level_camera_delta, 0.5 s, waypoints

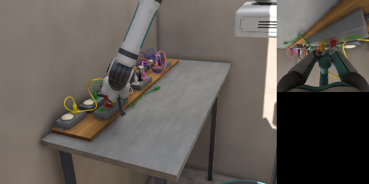R -121 406 949, -22 64 73, -71 -62 33, 23, tips 0 23 112, -7 5 128, 1 12 143, 16 -18 82, -13 3 144. Base. Camera 473, -2 38 92, 100 5 0

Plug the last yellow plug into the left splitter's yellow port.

R499495506499500499493t500501499i491500489m500490494r497501511l511498493 B500500500
